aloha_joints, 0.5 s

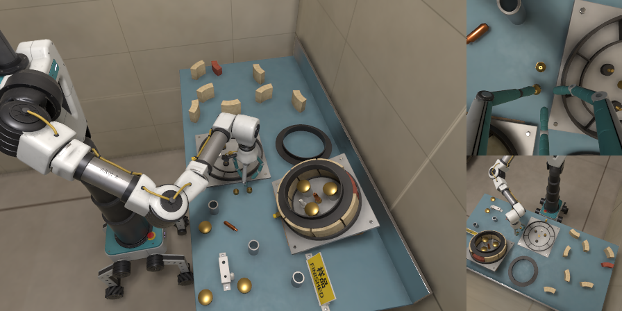R joints 55 29 -73 91 60 -89 -11, 585 -112 66, 0 0 -100, 36 93 0, 38, tips 0 -26 200, 22 12 199, -22 13 199. Torso joints 486. Base. Camera 448 -791 1086, 8 62 -78, 98 -18 -4
[0.961, 0.503, -1.275, 1.591, 1.040, -1.556, -0.189, 0.22, 0.000, -0.026, 0.200, 0.022, 0.012, 0.199, -0.022, 0.013, 0.199, 0.486, 0.000, 0.000, 0.000]

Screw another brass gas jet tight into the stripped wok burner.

[0.969, 0.519, -1.334, 1.529, 1.057, -1.472, -0.478, 0.22, 0.000, -0.026, 0.200, 0.023, 0.013, 0.200, -0.022, 0.013, 0.200, 0.485, 0.000, 0.000, 0.000]
